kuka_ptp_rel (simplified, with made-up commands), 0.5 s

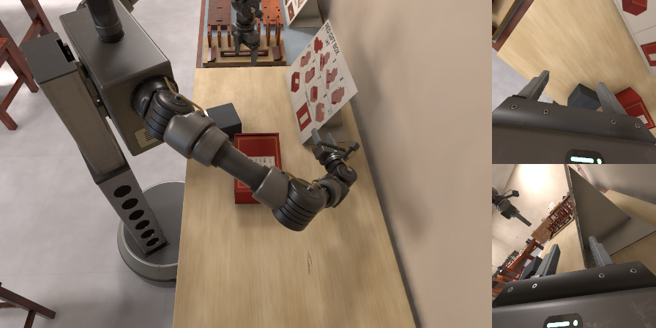R joints 57 64 -97 80 19 49 -81, 564 -342 111, 41 91 -11, 77 -41 -48, 56. L joints 113 8 -112 98 -68 21 5, 508 66 209, -1 0 -100, 10 -100 0, 90. Torso joints 715. Base. Camera -84 -846 1028, 31 48 -82, 84 -55 0

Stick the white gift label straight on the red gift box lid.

R: PTP_REL {A1 5.98, A2 16.22, A3 0.24, A4 19.19, A5 -6.92, A6 -2.69, A7 -1.25}
R: GRIP(91.4)
L: PTP_REL {A1 -0.04, A2 -0.12, A3 -0.07, A4 -0.29, A5 -0.01, A6 0.10, A7 -0.17}
